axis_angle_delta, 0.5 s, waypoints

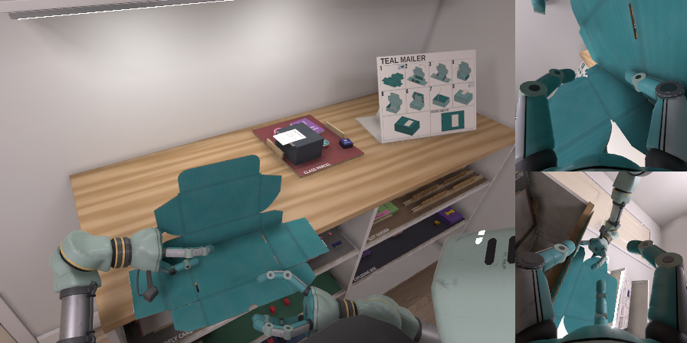R 358 -21 39, 53 84 7, -10 -2 100, 85, tips 0 -51 146, 44 25 146, -44 25 146. L 546 35 57, -6 -94 -34, -8 35 -94, 82, tips 0 48 147, 44 -25 146, -41 -26 147. Base. Camera 67 169 650, 68 -40 -62, -49 -87 3

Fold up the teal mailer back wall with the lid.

right position: 3.6 0.5 -0.5; rotation: 0.73 -0.30 -0.62 2.5; gripper: 8.6; thumb: 0.0 0.0 0.0; index: 0.0 0.0 0.0; middle: 0.0 0.0 0.0
left position: 0.1 0.0 -0.5; rotation: -0.24 -0.87 -0.43 1.4; gripper: 9.2; thumb: 0.0 1.4 -0.1; index: 0.0 0.0 0.0; middle: -0.1 -0.1 0.0
base: 0.0 0.0 0.0
